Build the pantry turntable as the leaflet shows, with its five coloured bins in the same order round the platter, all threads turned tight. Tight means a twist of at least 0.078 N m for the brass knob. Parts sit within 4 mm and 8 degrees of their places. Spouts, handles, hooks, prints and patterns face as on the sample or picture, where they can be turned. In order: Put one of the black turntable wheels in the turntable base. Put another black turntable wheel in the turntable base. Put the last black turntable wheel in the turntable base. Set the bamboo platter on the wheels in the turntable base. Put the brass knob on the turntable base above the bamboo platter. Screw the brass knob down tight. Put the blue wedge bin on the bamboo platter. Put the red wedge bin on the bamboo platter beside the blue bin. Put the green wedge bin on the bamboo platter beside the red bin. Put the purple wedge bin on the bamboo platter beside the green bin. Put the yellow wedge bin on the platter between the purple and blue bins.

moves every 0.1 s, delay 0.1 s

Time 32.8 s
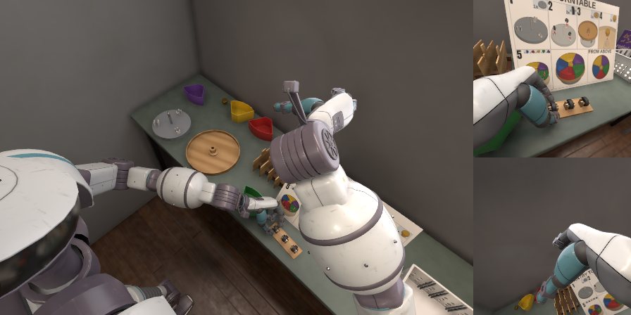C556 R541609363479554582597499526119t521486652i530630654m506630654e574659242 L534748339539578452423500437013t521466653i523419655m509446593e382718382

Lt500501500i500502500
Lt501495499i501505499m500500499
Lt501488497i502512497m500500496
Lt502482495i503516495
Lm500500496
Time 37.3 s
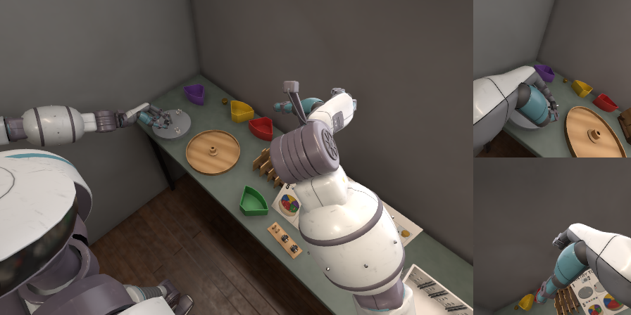C556 R541609363479554582597499526119t521486652i530630654m506630654e574659242 L413726457582557493493499400010t522464653i523422655m509445579e287650367

L465520532500492498500
L469524529501493498500
L477522521501494498500
L485516514500496499500
L493508507500497500500
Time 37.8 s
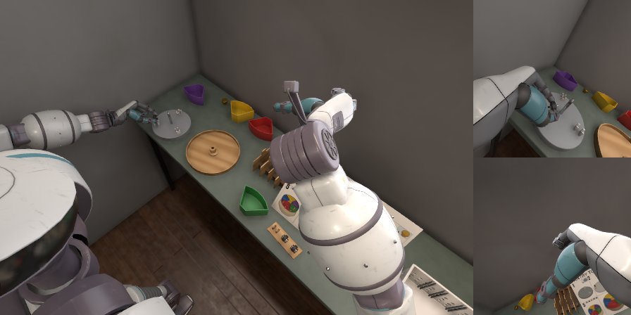C556 R541609363479554582597499525119t521486652i530630654m506630654e574659242 L397736472585553504504500400010t522464653i523422655m509445579e288659365

hold
hold
hold
hold
hold
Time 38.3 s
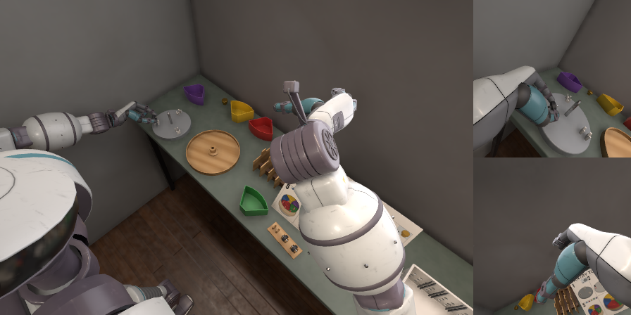C556 R541609363479554582597499526119t521486652i530630654m506630654e574659242 L396738474585553505506500400010t522464653i523422655m509445579e289660365

hold
L500500500
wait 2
L499503499500498500500
L499506498499497499500
L500507498499498499500
L500504500500499500500
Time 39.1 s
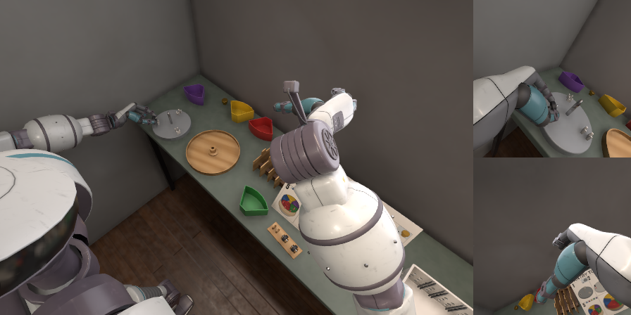C556 R541609363479554582597499526119t521486652i530630654m506630654e574659242 L396739473585552507509499400010t522464653i523422655m509445579e289663363

L500503500
L500503500
L499503500500500501500
L498502500500500503500
L500501500499500506500
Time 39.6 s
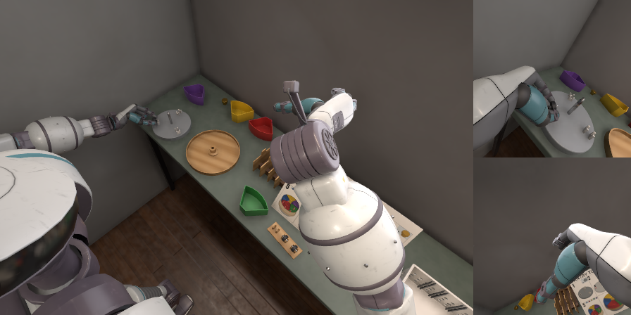C556 R541609363479554582597499526119t521486652i530630654m506630654e574659242 L395741473584554508509499400010t522464653i523422655m509445579e289664363

L502501500499500510500
L503501501499500513500e502473518
Re500502503 L503500501499500514500
L502500501499500510500
hold
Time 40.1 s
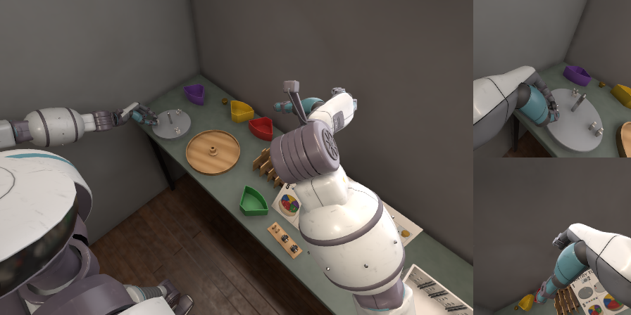C556 R542609363479554582597499525119t521486652i530630654m506630654e574660242 L396743473571570506510499400010t522464653i523422655m509445579e290652371

hold
hold
hold
hold
L501500500500500507500
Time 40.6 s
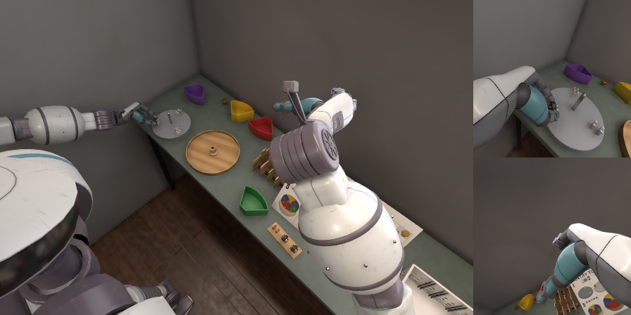C556 R541609363479554582597499526119t521486652i530630654m506630654e574659242 L396742473571571506509499400010t522464653i523422655m509445579e290652371

L502501500499500513500
L503503500499500509500
L502504500
L500504500500500501500
L500502500t501487497i502513496
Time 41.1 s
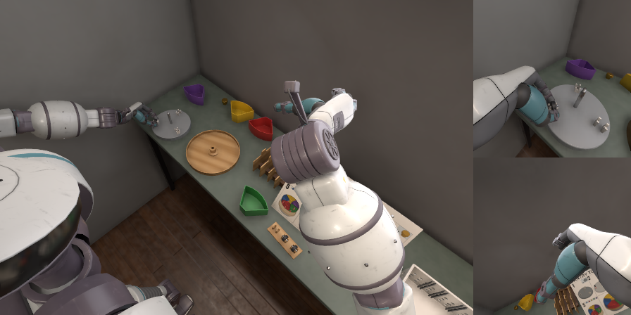C556 R542609363479554582597499526119t521486652i530630654m506630654e574659242 L397744473561579506510500400010t522464653i523422655m509445579e292646377

L500502500t501496499i501505499
L500502500t500501500i500499500
hold
Li500499500
Lt500501500
Lt500503500i499497500
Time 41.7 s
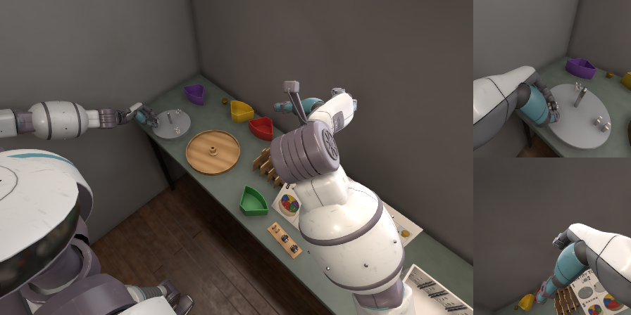C556 R542609363479554582597499526119t521486652i530630654m506630654e574659242 L397745473561579506510500400013t522465653i523420655m509445579e292646377

Lt500507500i499492500m500501504
Lt500510500i499489499m500501508
Lt500507500i499492499m500502509
Lt500503500m500500508
L500498500m500500506
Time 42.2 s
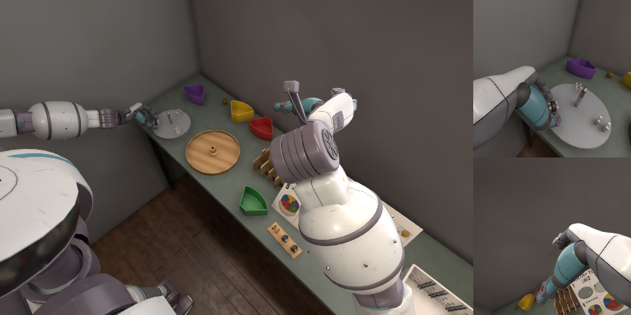C556 R542609363479554582597499526119t521486652i530630654m506630654e574659242 L397745473561579506510500400027t521475653i522409654m509447588e292647377

L500491500i500500501
L500481500t500501500i500499500m500500502e494492494
L500466500e491490490
L501458496m500499501e488496483
L506472477500503500500t500501500e486510474
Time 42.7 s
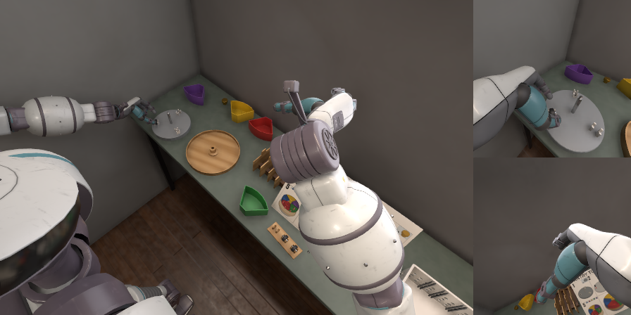C556 R541609363479554582597499526119t521486652i530630654m506630654e574659242 L397731473561579506510500400028t521475653i522408654m509446592e288643372

L511491457500506500500e485524465
L516499448500508499500e487534460
L519500448499508499500e490535461
L521501449499508499500e494525470
L523501450500508500500e495511480
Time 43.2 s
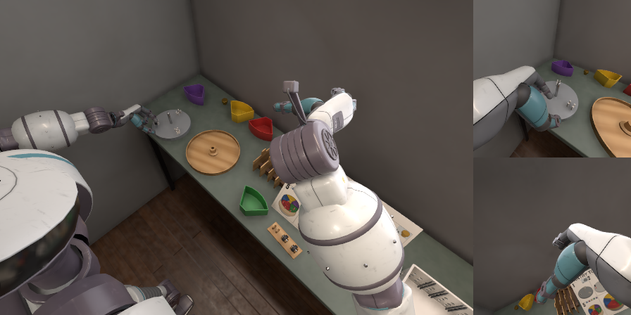C556 R541608363479554582597499526119t521486652i530630654m506630654e574659242 L405729447562579498497500400029t521476653i522407654m509445593e282659353

L525502450500508500500
L526501451499508500500
L527500452499508499500
L527501453499508499500e501507495
L529501454499508500500e503508500
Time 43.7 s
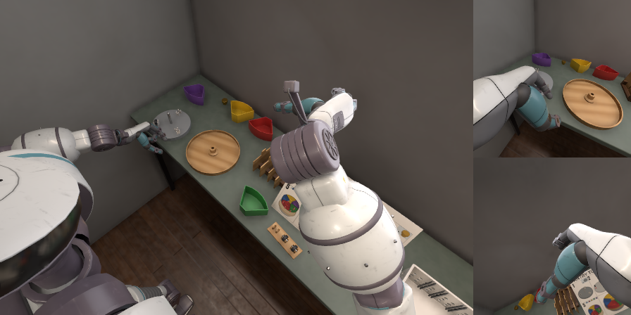C556 R541609363479554582597499526119t521486652i530630654m506630654e574659242 L419729420561579490483500401029t521476653i522407654m509445593e282665346

L532500456500508500500e506510504
L533501456500508500500
L534502457499508500500
L537499459499508499500
L536501459499508500500e516520515
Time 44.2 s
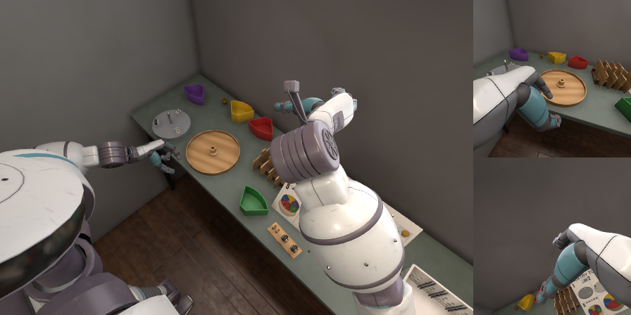C556 R542608363479554582597499525119t521486652i530630654m506630654e574659243 L437729395559579481470500405029t521476653i522407654m509445593e287675348

L537501460500508500500e519522517
L539500461500508500500
L540503462499508500500
L542501464499508499500
L543501465499508500500
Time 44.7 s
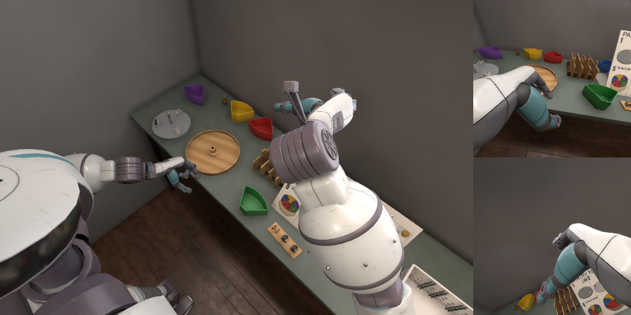C556 R542609363479554582597499525119t521486652i530630654m506630654e574659243 L458730374556579473457500410029t521476653i522407654m509445593e301692354

L544501466499508500500e542538512
L545501467499508500500e545538510
L546502468500508500500e549539505
L547503470500508500500
L548502472499508500500
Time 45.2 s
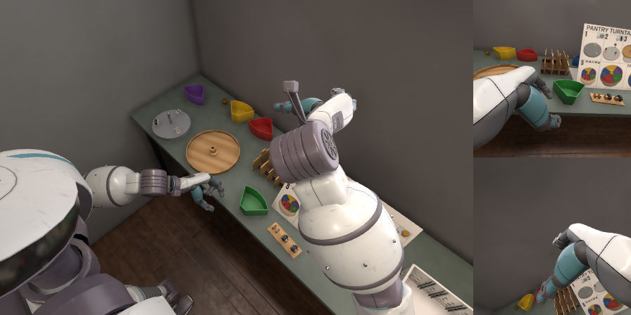C556 R541609363479554582597499525119t521486652i530630654m506630654e574659243 L483731356551579466444500417029t521476653i522407654m509445593e327714357

L549502473499508500500
L549503474500508500500
L550503475500508499500e556522501
L550503477499508499500e556518502
L551504479499507500500e556515501
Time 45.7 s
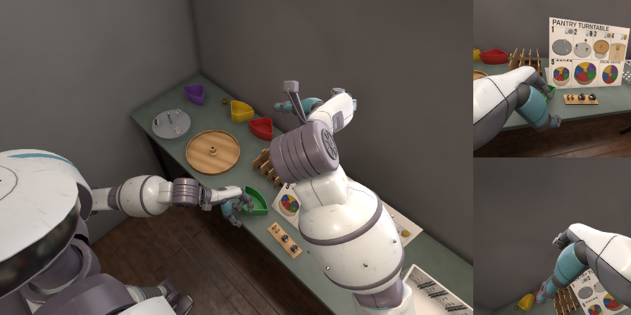C556 R541609363479554582597499525119t521486652i530630654m506630654e574659243 L509732341545579458432500426029t521476653i522407654m509445593e358728357

L552505481500507500500
L552507484500507500500
L549511486500507500500
L540510490500506499500
L528508494500504499500
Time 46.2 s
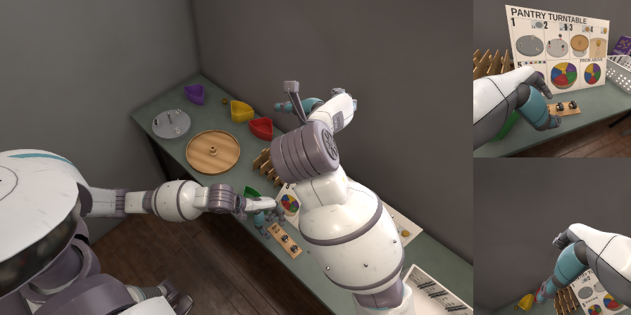C556 R542609363479554582597499525119t521486652i530630654m506630654e574659242 L535737332539579453423500436029t521476653i522407654m509445593e386732357

L514504497
hold
hold
hold
L500501501
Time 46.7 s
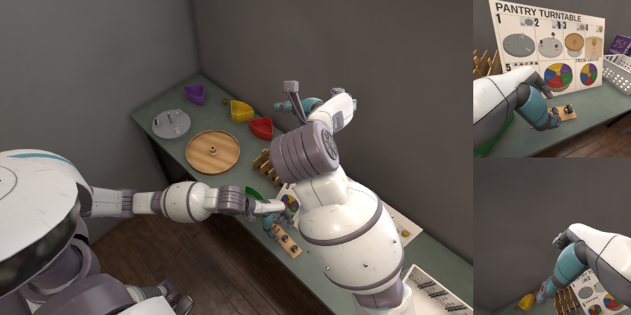C556 R541609363479554582597499526119t521486652i530630654m506630654e574659242 L539738331539579452422500437029t521476653i522407654m509445593e389733357

hold
hold
hold
hold
L504508501500501500500
L507516501e502499503
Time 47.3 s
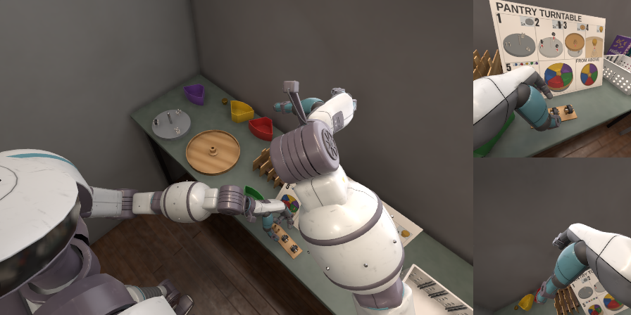C556 R541609363479554582597499526119t521486652i530630654m506630654e574659242 L539739332539579452422500437029t521476653i522407654m509445593e389733357

L507519498e501500500
L505517497t500498500e500502495
L503513496t500495500i500503500e499503494
L501510497e499502495
L501506498t500496500i500503500e499501497
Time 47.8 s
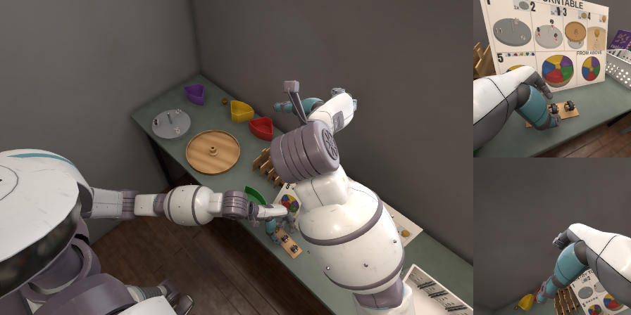C556 R541609363479554582597499525119t521486652i530630654m506630654e574659242 L542748330538579452422500438024t521472653i522409654m509445593e389733355

L501503499t500497500i500503500e500500498
L500503499t500497500i500503500e499501499
Lt500497500i501503500e499501500
Lt500497500i501503500
Lt500496500i500503500
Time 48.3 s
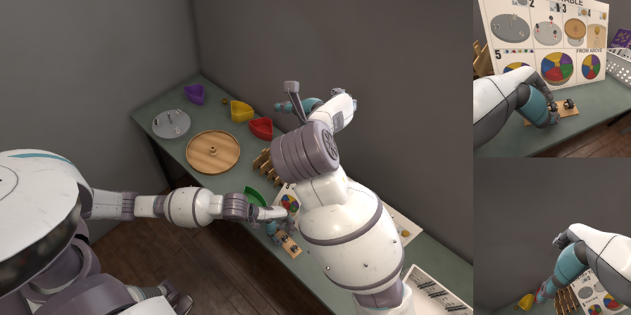C556 R542609363479554582597499526119t521486652i530630654m506630654e574659242 L542748330539579452422500437018t522468653i523413654m509445593e389734355

Li500503500
Lt500496500i500503500
Lt499496500i500503500
Li500503501
Lt500496500i500503501
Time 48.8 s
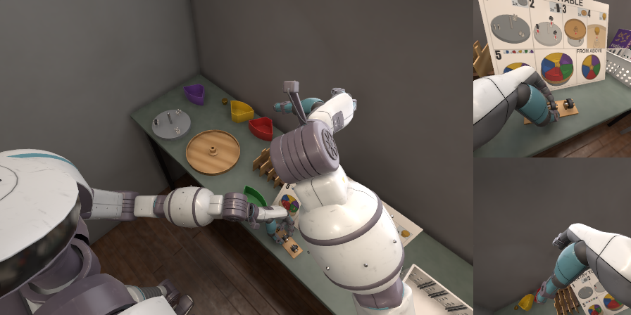C556 R541609363479554582597499526119t521486652i530630654m506630654e574659242 L542748330539579452422500437012t521463653i523417655m509445593e389734355

Lt500499500i500501500
Lt501492498i501507498m500500498
Lt501486496i502513496m500501496
Lt502483495i503516495
L500499500t502482495i503517495m500500496
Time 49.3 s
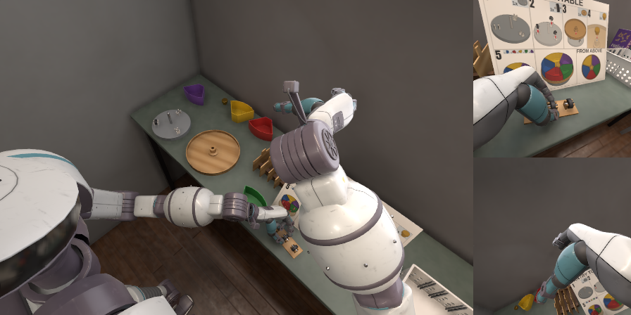C556 R542609363479554582597499526119t521486652i530630654m506630654e574659242 L542749330539579452422500437008t521461653i523419654m509446589e389734355

L500491500m500500496
L499482502m500500496
L492472510500495501500m500500496
L484466520501489502500
L477467529502486502500m500500496
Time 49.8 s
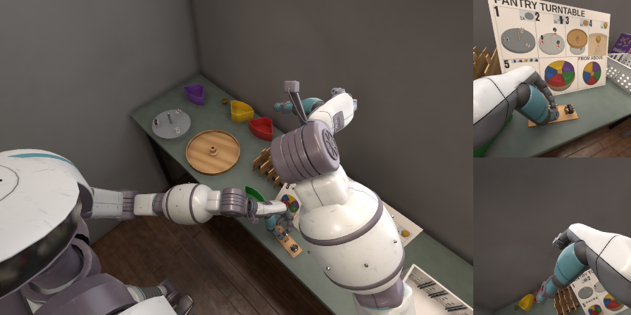C556 R542609363479554582597499526119t521486652i530630654m506630654e574659242 L539737335541579456427500431008t521461653i524420654m509446584e389733355

L472472534502485502500
L469478538502485502500m500500497
L468482541502485502500m500499498e480497504
L468487543502484503500e480496506
L468489543502484503500e481496505
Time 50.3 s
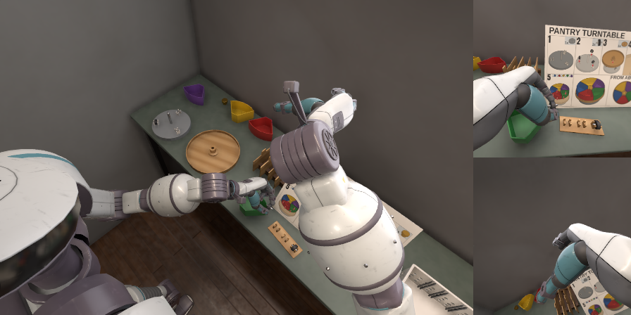C556 R541609363479554582597499526119t521486652i530630654m506630654e574659242 L523726356549582471449500414009t521461653i524420654m509445580e379733356

L467491543501485503500e481497504
L466492543501485503500e482496504
L467493544502484503500e483496504
L467494544502484503500e484495504
L467496544501484503500e485495504
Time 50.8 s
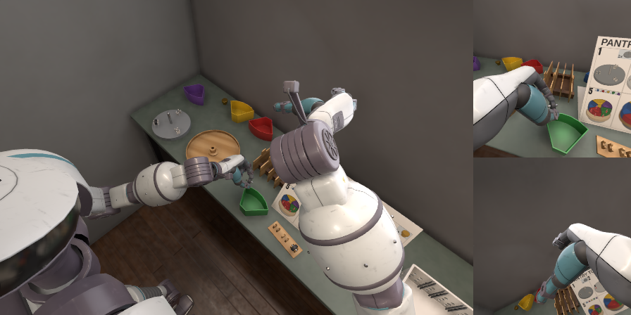C556 R541609363479554582597499526119t521486652i530630654m506630654e574659242 L505721380551585487476500403009t521461653i524420654m509445579e369730358

L467497544501484504500e487495505
L467498544500484504500e488495505
L467498544500484503500e489495505
L467498545501484503500e490495505
L467499545501485504500e492496506
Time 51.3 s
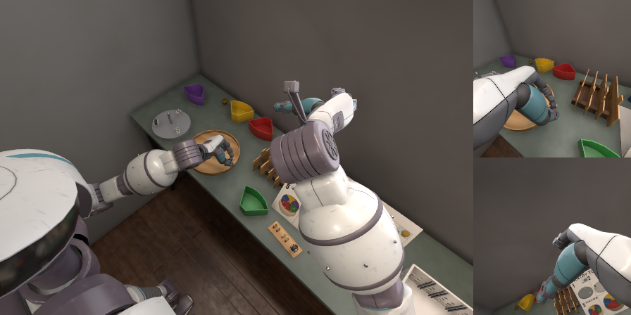C556 R542609363479554582597499526119t521486652i530630654m506630654e574659242 L487720404549587502504499400009t521461653i524420654m509445579e361728361

L467499545500485504500e493495506
L467501544500484503500e494495507
L468500544500484503500e496495507
L467503544500484504500e497496507
L468501545500484503500e499495509
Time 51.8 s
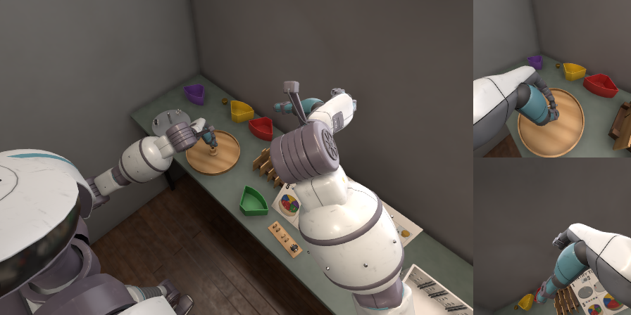C556 R541609363479554582597499526119t521486652i530630654m506630654e574659242 L469720429542590514532500405009t522461653i524420654m509445579e358725364

L468504545499484503500e500495509
L467504545499484503500e501494510
L467503545499484503500e502494510
L468505544499484503500e504494511
L468506545499484503500e505494512
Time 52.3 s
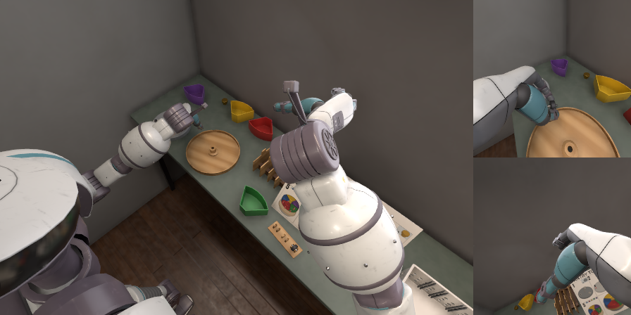C556 R541609363479554582597499526119t521486652i530630654m506630654e574659242 L451722453533592522558499418009t522461653i524420654m509445579e359722369

L468507545499484503500e506494513
L469508544499485503500e507494513
L469510544499485503500e508493514
L469512544499484503500e509492514
L470518542498484502500e511494513
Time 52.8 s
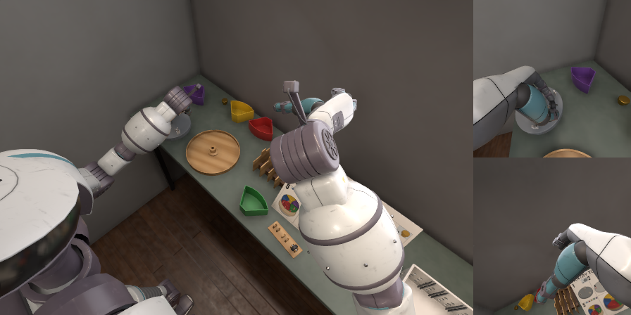C556 R541609363479554582597499525119t521486652i530630654m506630654e574659242 L434727477521594527579500438009t522461653i524420654m509445579e363718376

L473523538498485502500e513495511
L478523529499487502500e512497508
L485516521500490501500
L492510511500495501500
L497504504
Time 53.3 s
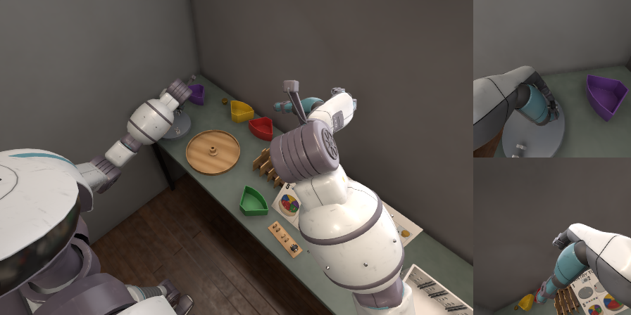C556 R542609363479554582597499525119t521486652i530630654m506630654e574659242 L423737492514595527589500455009t522461653i524420654m509445579e368717380

hold
hold
hold
Lt504483495m500499499
hold
hold
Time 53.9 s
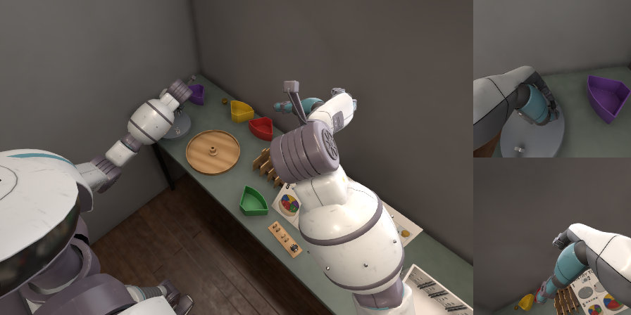C556 R542609363479554582597499526119t521486652i530630654m506630654e574659242 L423737492514595528589500455009t523461653i524420654m509444579e368717381

hold
L501503499500497501500
L502506498500494502500
L502506499
L501505500
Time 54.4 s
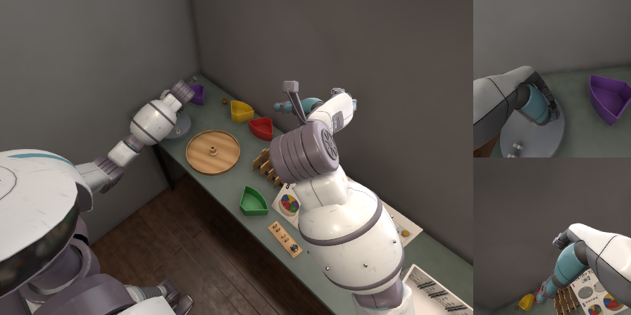C556 R542609363479554582597499525119t521486652i530630654m506630654e574659242 L424738492511595528592502460009t523461653i524420654m509444578e371717381

L500504500t501483495
L499503500
L500502501501500500500
L501503501502500499500
L500503499506500497500
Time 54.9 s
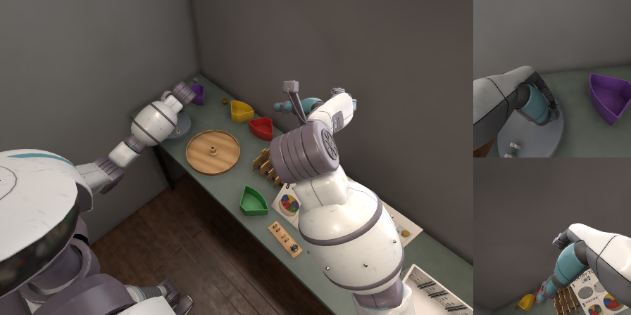C556 R541609363479554582597499526119t521486652i530630654m506630654e574659242 L424740492511595530592502460009t522461653i524420654m509444578e371718380

L499504498509500496500
L498506497512500495500
L498505497513500494500e483510479
L498504498509500495500e488506486
Le495502495
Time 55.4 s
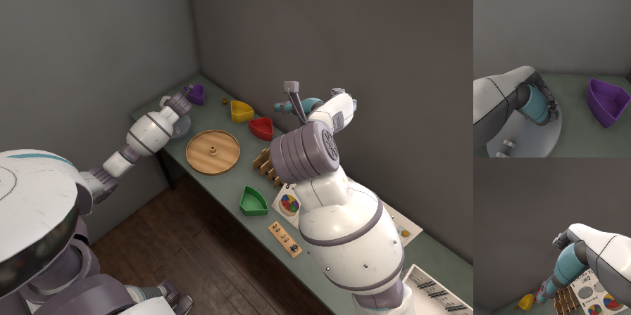C556 R541609363479554582597499526119t521486652i530630654m506630654e574659242 L423742491519586547592501460009t522461653i524420654m509444578e364722371

hold
hold
L500503499506500497500
L499505497511500495500
L498507497509500496500
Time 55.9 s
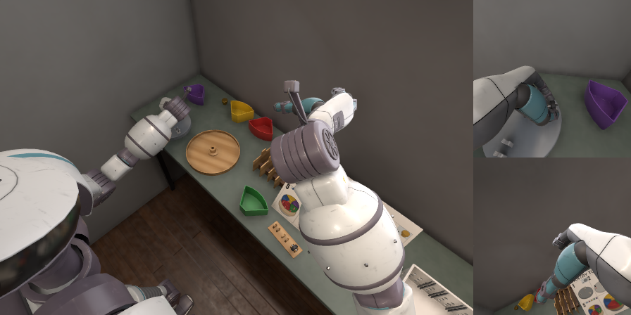C556 R542609363479554582597499526119t521486652i530630654m506630654e574659242 L423743491523581553592500460009t522461653i524420654m509444578e362724367

L499504499
L500504500
L500504500t502487497i501512497
L500503500t500496499i500504499
Lt500501500i500499500
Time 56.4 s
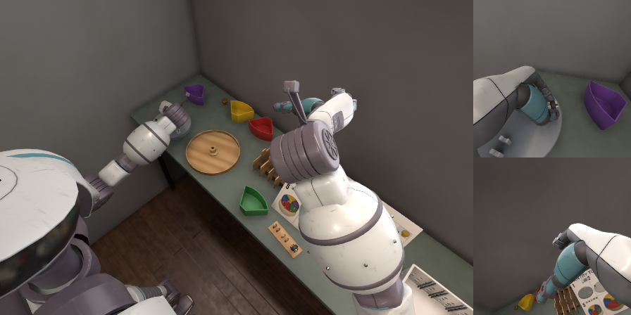C556 R542609363479554582597499526119t521486652i530630654m506630654e574659242 L423744491524579556592500460010t522462653i523419655m509444578e361725365

hold
Lt500501500
Li500499500
Lt500503500i500497500
Lt499509500i499493500m500501504
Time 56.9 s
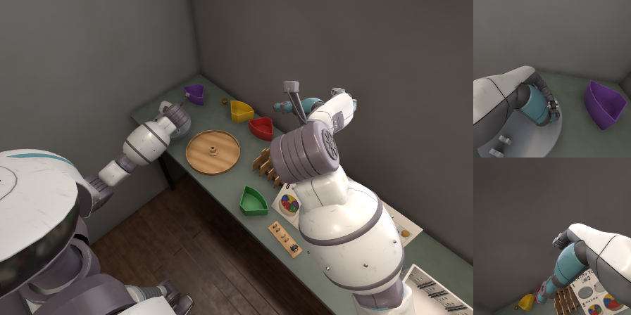C556 R542609363479554582597499526119t521486652i530630654m506630654e574659242 L423745491524579556592500460013t522464653i523416655m509444578e361725365

Lt499514500i498491500m500502509
L500500500t499514499i499494500m500502509
Lt499510499i499498500m500501509
L500498500t500503500
L500490500t500497501m500499504
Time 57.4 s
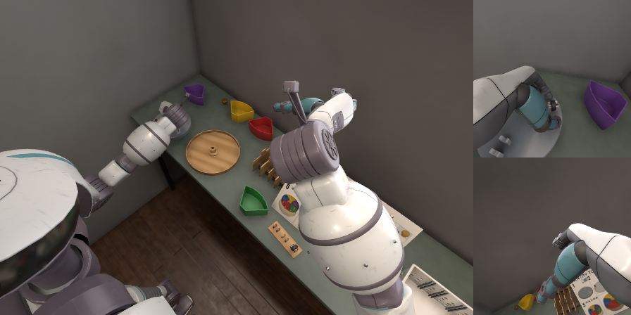C556 R541609363479554582597499526119t521486652i530630654m506630654e574659242 L423744490524579556592500460032t521480653i522409655m509446591e361725365

L500478500t500497501i500499500e499495508
L500464500e498493512
L503458496500502500500e498493512
L514466480499508500500e493497502
L525478465499513501500e488500493
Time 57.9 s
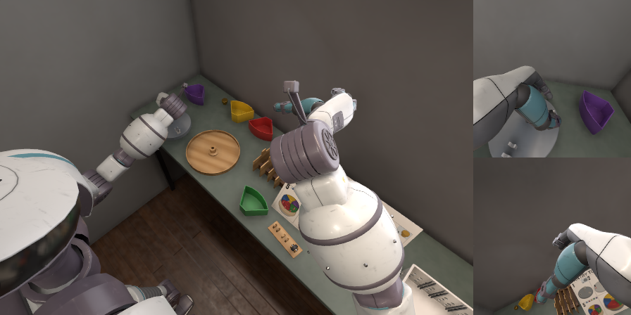C556 R541609363479554582597499526119t521486652i530630654m506630654e574659242 L426727487527579555590500455030t521477654i522408655m509445592e359723368

L530487458499515501500e487503488
L531491457499516500500e487503487
L532494457499516500500e488503488
L532495457499516500500e489503489
L532497456499517500500e490503490
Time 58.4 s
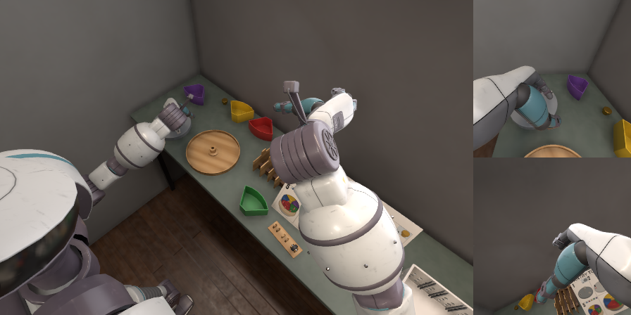C556 R542609363479554582597499526119t521486652i530630654m506630654e574659242 L443722463540580544573501432030t521477654i522408655m509445592e353724362

L533497456499517500500e492502491
L532498456499516500500e494501493
L532497457499516500500e495501494
L533500457499516500500e497501495
L533499457499517500500e499501497
